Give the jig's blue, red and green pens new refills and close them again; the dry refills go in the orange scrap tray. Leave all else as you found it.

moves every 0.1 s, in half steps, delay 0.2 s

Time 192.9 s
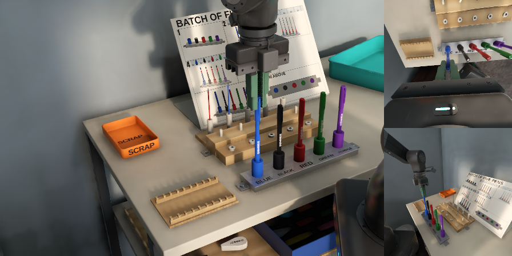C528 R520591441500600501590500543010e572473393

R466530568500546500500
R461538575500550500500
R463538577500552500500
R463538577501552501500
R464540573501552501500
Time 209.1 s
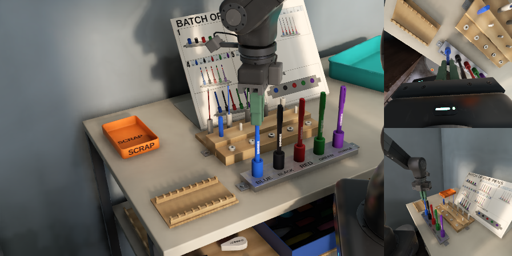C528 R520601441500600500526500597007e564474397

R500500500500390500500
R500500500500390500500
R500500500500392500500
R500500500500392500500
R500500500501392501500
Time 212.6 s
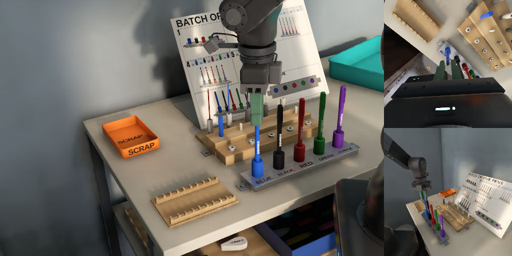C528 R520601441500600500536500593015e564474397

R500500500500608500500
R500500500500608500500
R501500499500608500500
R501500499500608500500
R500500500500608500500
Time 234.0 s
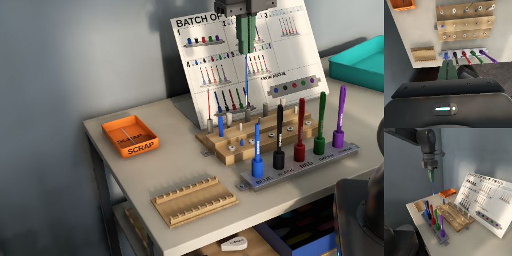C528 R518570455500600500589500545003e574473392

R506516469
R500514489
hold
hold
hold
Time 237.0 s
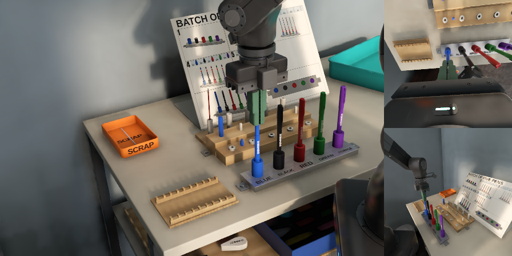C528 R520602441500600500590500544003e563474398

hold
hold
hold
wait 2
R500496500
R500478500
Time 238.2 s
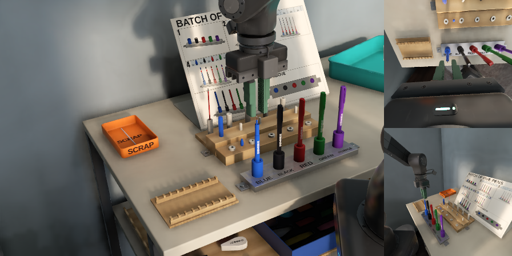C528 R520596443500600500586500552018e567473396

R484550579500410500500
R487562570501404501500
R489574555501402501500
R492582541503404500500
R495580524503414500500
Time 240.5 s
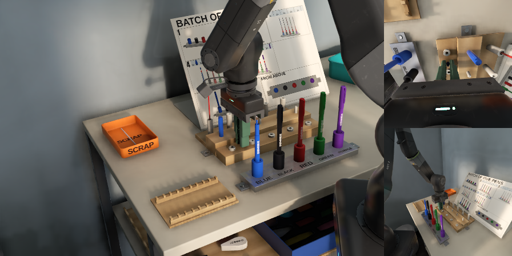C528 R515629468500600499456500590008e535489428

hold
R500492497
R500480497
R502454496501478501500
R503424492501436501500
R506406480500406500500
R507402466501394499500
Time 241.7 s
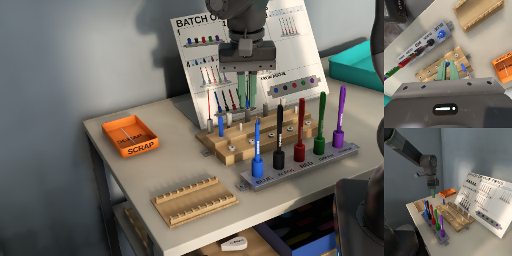C528 R518597455500600501400500494008e558475404

R510492452499436501500
R505506476499460501500
R502506490
R500502497499496499500
hold
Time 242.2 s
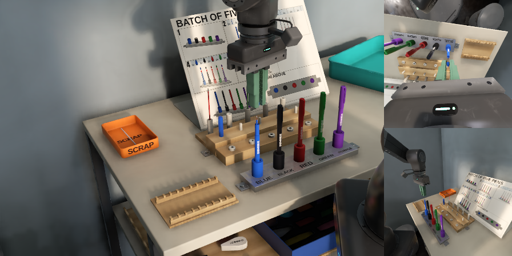C528 R520592441500600501422500437008e571473393

hold
R499512501
R497524503
R499524501
R500518500
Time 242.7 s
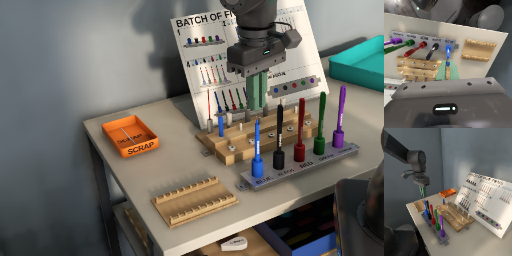C528 R520594441500600500423500437008e570473394

R500516500
R500518500
R501516499
R500512497
R500508497
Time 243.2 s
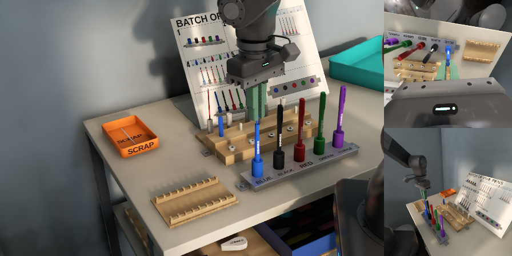C528 R520599442500600500423500437008e565473397

R501506499
hold
R500502500
hold
hold
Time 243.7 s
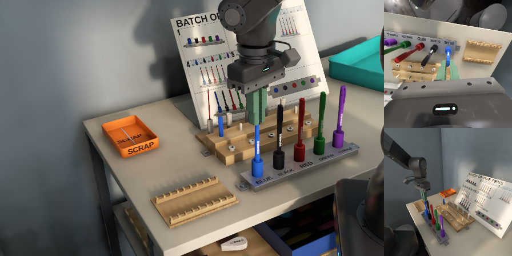C528 R520601441500600500423500437008e564474398

hold
R500498500500532500500
R500498500500566500500
R500500500501588501500
R503500500501600501500
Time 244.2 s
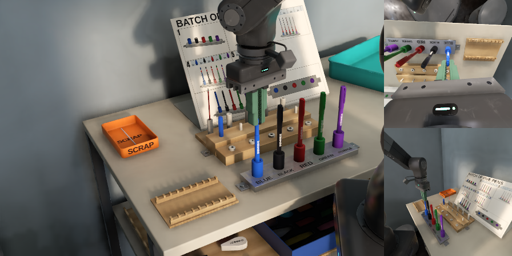C528 R520601442500600500413500451007e563474398

R503500500500606500500
R501500499500608500500
R501500499500608500500
R501500499500608500500
R501500499500608500500
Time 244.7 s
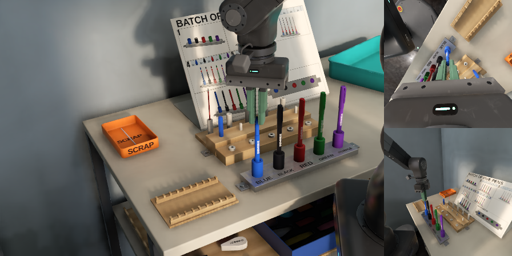C528 R520601442500600501410499544007e564474398

R501500499500608500500
R503500497500610500500
R503500497500610500500
R500500497500608500500
R500500497500608500500
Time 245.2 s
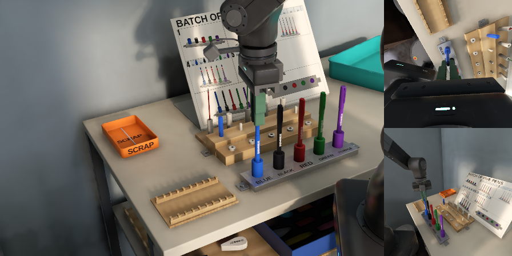C528 R521601441500600501493499600007e564474397

R500500497499608501500
R500500497499608501500
R499500499500608500500
R499500499500608500500
R499500499500608500500
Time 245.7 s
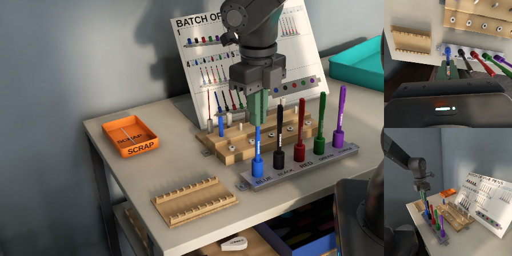C528 R521601441500600500582500557007e564474397

R499500499500608500500
R499500499500608500500
R499500499500608500500
R497500500500610500500
R499500501501610501500
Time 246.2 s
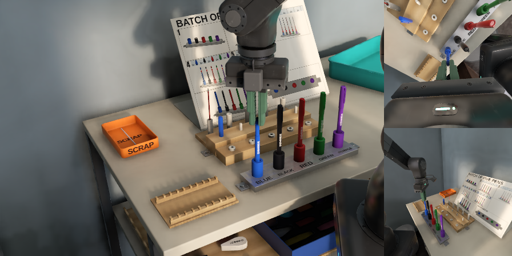C528 R520602441500600500591500458007e564474397

R500500500501608501500
R500500500500606500500
R500500500500594500500
R500500500500574500500
R500500500500542500500
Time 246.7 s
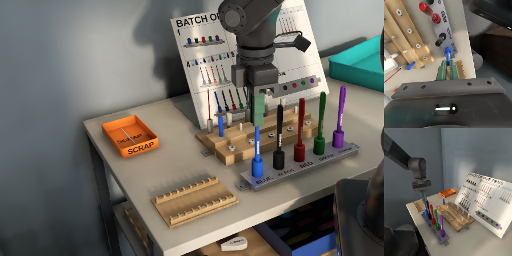C528 R520602441500600500512500401007e563474398

R500500500500514500500
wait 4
R500502500
hold
R500502500500502500500
hold
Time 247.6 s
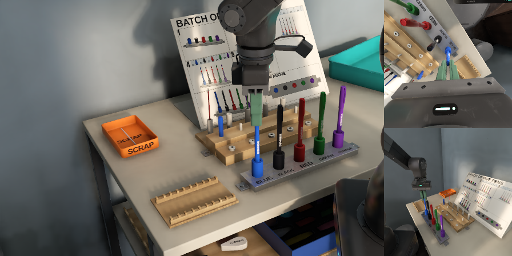C528 R520602441500600500485500401007e563474398

hold
R500502500500500500508
hold
hold
hold
R501498499500494500500
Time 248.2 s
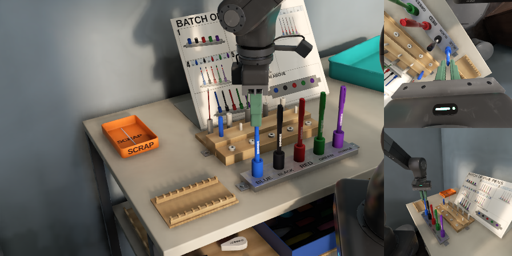C528 R520602441500600500484500401015e563474398

R501498499500468500500
R500500500500438500500
R500500500500414500500
R500500500500400500500
R501498499500394500500
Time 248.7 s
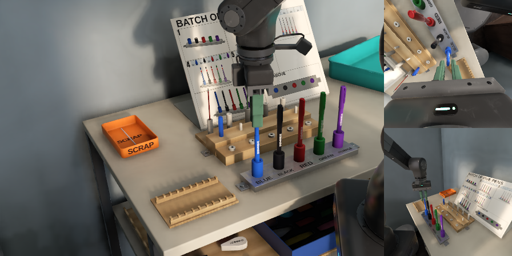C528 R520602441500600500509500400015e563474398

R501498499500392500500
R501500499500390500500
R500500500500390500500
R500500500500392500500
R500500500500392500500
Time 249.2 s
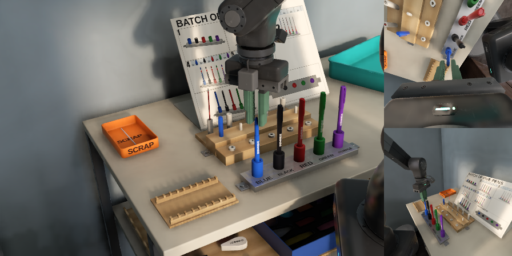C528 R520602441500600500589500454015e563474398

R501498499500392500500
R501498499500392500500
R501500499500392500500
R500500500500392500500
R500500500500392500500
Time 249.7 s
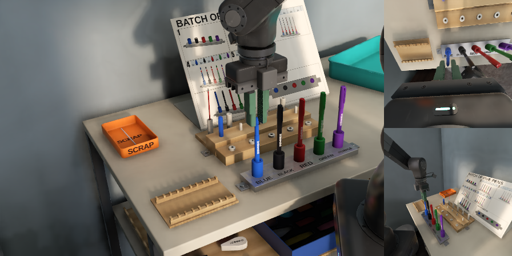C528 R520602441500600500585500553015e563474398

R500500500500392500500
R501498499500392500500
R501498499501390499500
R500500500501390499500
R500500500500392500500
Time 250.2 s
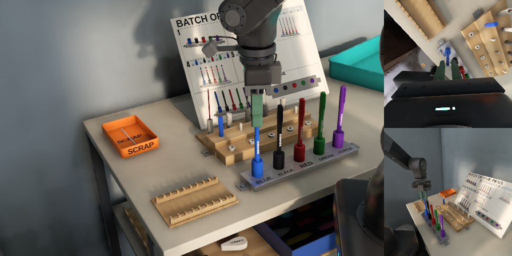C528 R520602441500600500498500600015e563474398

R500498500500392500500
R501498499500392500500
R501500499500392500500
R501500499500392500500
R500500500500392500500
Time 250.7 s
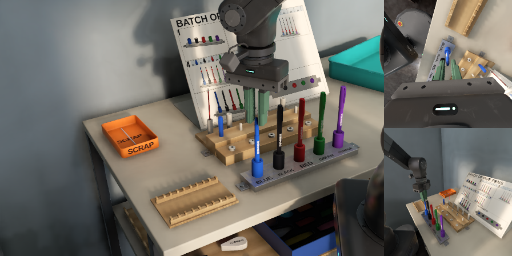C528 R520601441500600500412500548015e563474398

R500500500500394500500
R500500500500406500500
R501498499500424500500
R501498499500456500500
hold
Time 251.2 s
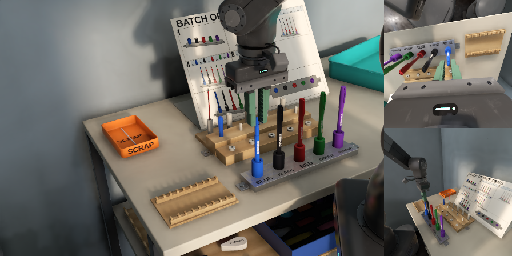C528 R520602441500600500412500453015e563474398

hold
hold
R499500499500500500491
hold
hold
hold
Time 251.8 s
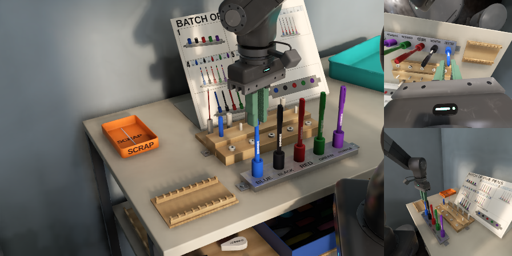C528 R520601441500600500422500437015e563474398

hold
hold
R500500500500518500500
R500500500500548500500
R501500499500574500500
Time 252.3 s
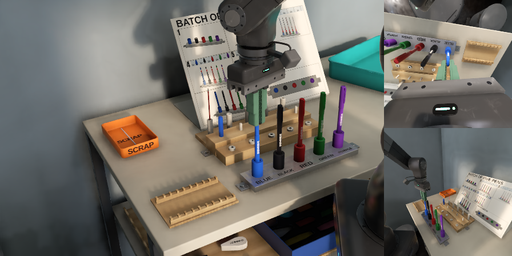C528 R520601441500600500422500437008e563474398

R501500499500594500500
R500500500500606500500
R500500500500608500500
R500500500500608500500
R500500500500608500500
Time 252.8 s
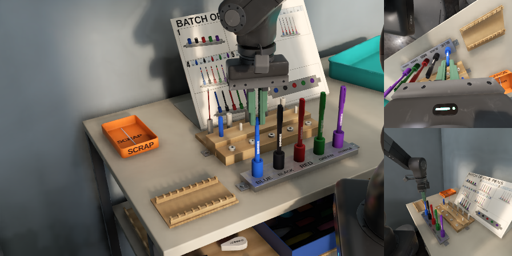C528 R520602441500600500400500505008e563474398

R500500500500608500500
R500500500501608499500
R500500500501610499500
R499500499500610500500
R500500500500608500500
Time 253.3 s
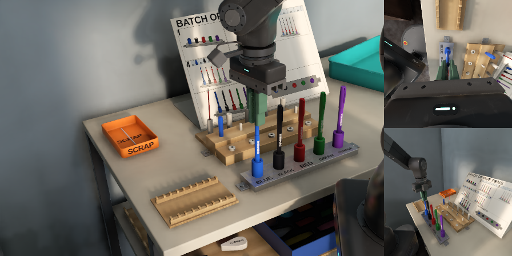C528 R520602441500600500453500588008e563474398

R500500500500608500500
R501500499500608500500
R501500499501608501500
R500500500501608501500
R500500500500608500500
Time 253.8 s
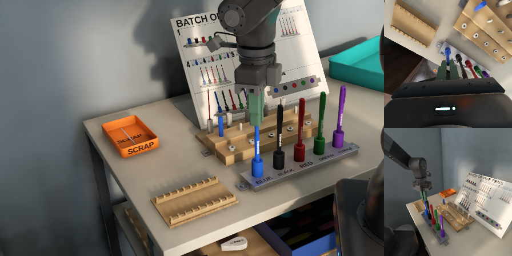C528 R520602441500600500553500585008e563474398

R500500500500608500500
R501500499500608500500
R501500499500608500500
R501500499500610500500
R500500500500610500500
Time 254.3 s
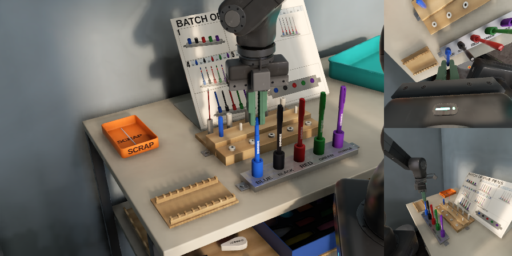C528 R520602441500600500600500498008e563474398

R500500500501608501500
R501500499501608501500
R500500497500608500500
R500500497500600500500
R500500500500586500500
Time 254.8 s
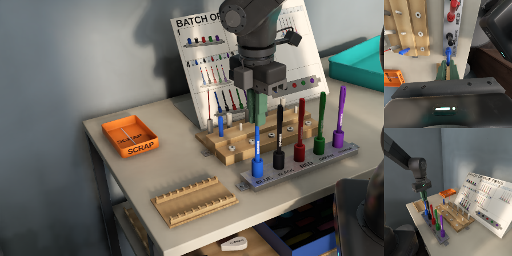C528 R520602441500600500549500413008e563474398

R500500500500560500500
R500500500500528500500
hold
hold
R500500500500498500507
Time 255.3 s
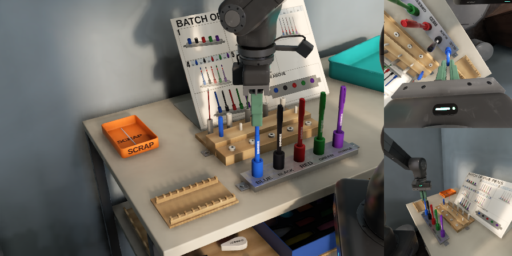C528 R520602441500600500484500401008e563474398

hold
hold
hold
hold
hold
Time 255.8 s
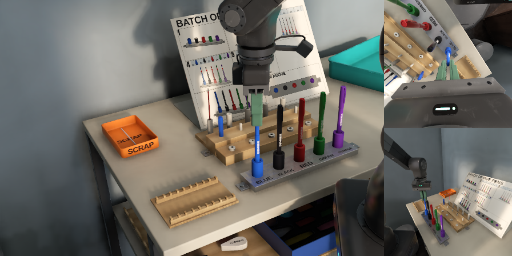C528 R520602441500600500485500401011e563474398

R501500499501496501500
R501500499501470501500
R500498497500438500500
R499500499500414500500
R500500500500398500500
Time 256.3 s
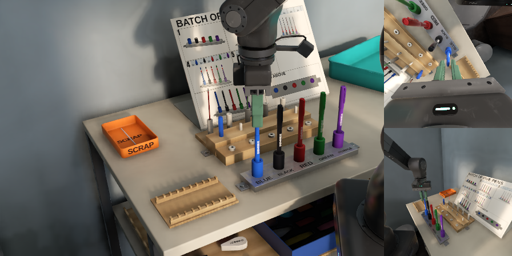C528 R520602441500600500494500400015e563474398

R501500499500392500500
R501498499500392500500
R500500500500392500500
R500500500500392500500
R500500500500392500500
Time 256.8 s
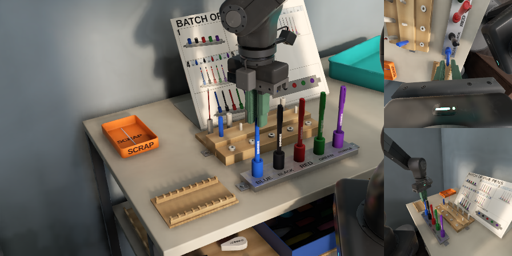C528 R520602441500600500577500437015e564474398

R501498499500392500500
R500500500500392500500
R500500500500392500500
R500500500501392499500
R501498499501390499500
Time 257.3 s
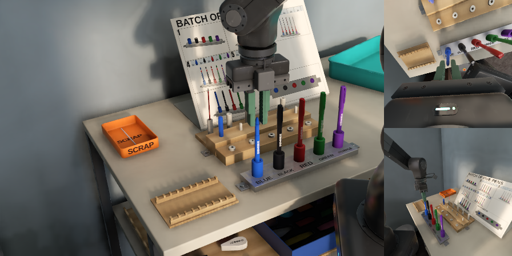C528 R520602441500600500594500534015e563474398

R500500497500390500500
R500500500500392500500
R500500500500392500500
R501500499500392500500
R501500499500392500500
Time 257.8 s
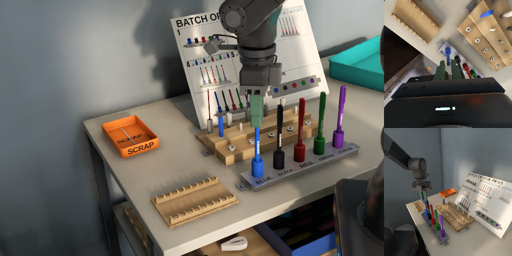C528 R520602441500600500518500598015e563474398

R500498500500392500500
R500498500500392500500
R500500500500392500500
R500500500500392500500
R500500500500392500500
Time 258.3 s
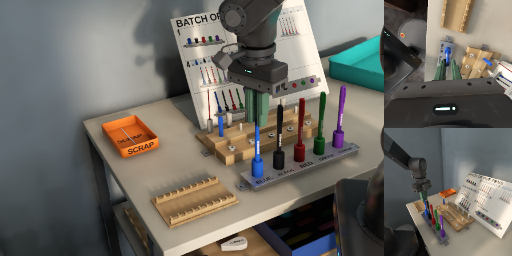C528 R520602441500600500424500565015e563474398

R501500499500392500500
R500500497500394500500
R500498497501406501500
R500498500501424501500
R500500500500456500500
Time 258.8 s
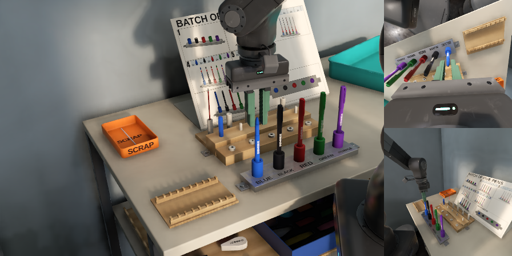C528 R520602441500600500405500469015e563474398

R500500500
hold
hold
R501500499500500500492
hold
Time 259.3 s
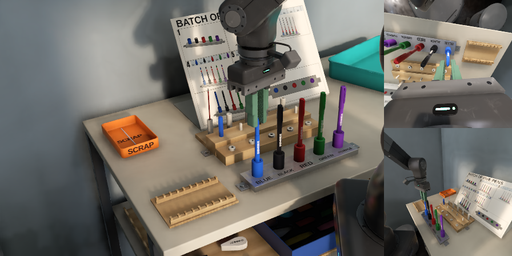C528 R520602441500600500422500437015e563474398

hold
hold
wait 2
R500500500500516500500
R500500500500546500500
R500500500500576500500
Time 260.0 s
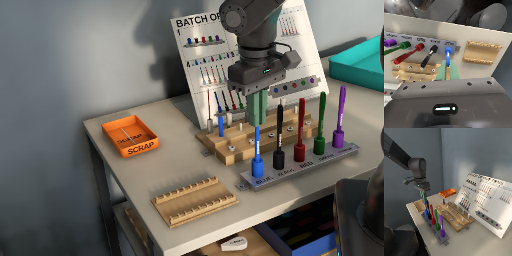C528 R520602441500600500421500438008e563474398

R500500500500596500500
R500500500500606500500
R500500500500608500500
R500500500500608500500
R500500500500608500500
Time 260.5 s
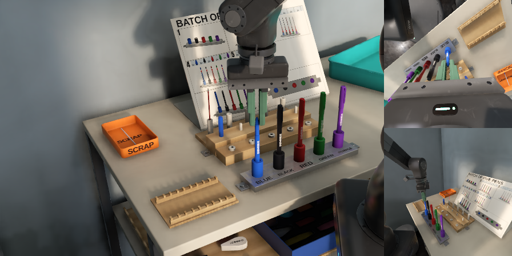C528 R520602441500600500401500516008e563474398

R501500499500608500500
R501500499500608500500
R500500500500608500500
R500500500500608500500
R500500500500608500500
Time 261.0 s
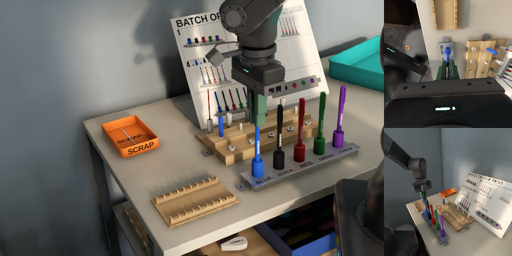C528 R520602441500600500463500593008e563474398

R500500500500608500500
R501500499500610500500
R501500499500610500500
R500500500500608500500
R500500500500608500500
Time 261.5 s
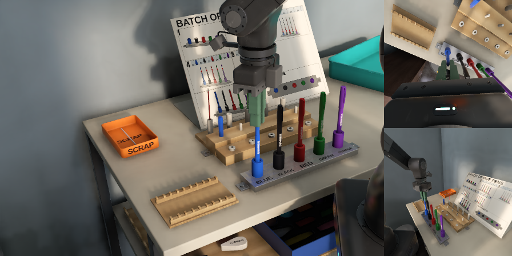C528 R520602441500600500562500579008e563474398

R499500499500608500500
R500500497500608500500
R501500499500608500500
R501500499500608500500
R500500500500608500500
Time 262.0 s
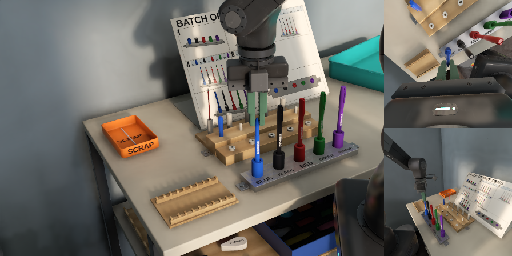C528 R520602441500600500599500487008e563474398

R500500500500608500500
R500500500501608501500
R501500499501610501500
R501500499500602500500
R500500500500586500500
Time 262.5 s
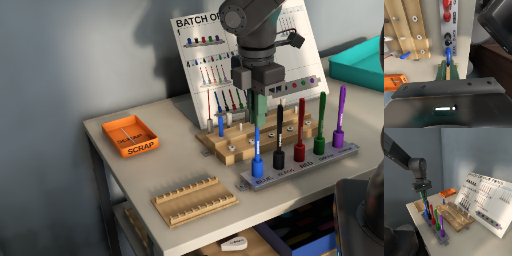C528 R520602441500600500540500408008e563474398

R500500500500560500500
R500500500500526500500
R500500500500506500500
hold
hold
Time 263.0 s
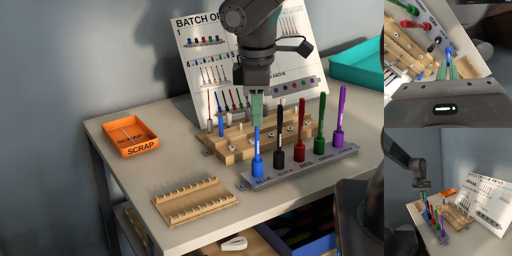C528 R520602441500600500484500401007e563474398

R501500499500500500513
hold
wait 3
R499500499
hold
R500500500
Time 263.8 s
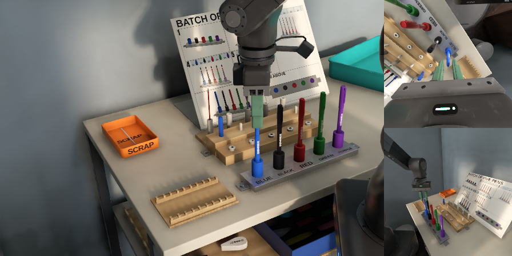C528 R521602441500600500484500401020e563474398

hold
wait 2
R501478499
R499458501500496500500
R493460515501478501500
R484478532500458500500
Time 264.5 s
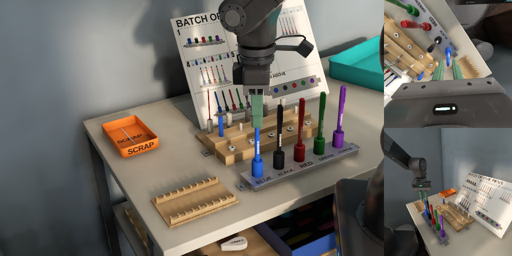C528 R520600441500600500484500401020e565474397

R470502556500444500500
R461520575500438500500
R458528584500436500500
R460530585500434500500
R460534582503430500500
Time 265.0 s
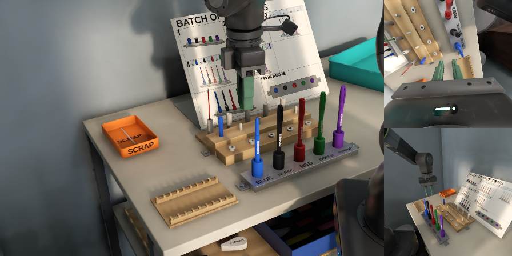C528 R514597453500600500524500403020e559475403

R463540577503430500500
R473552556501436501500
R485560531501444501500
R496552510500466500500
R500540500
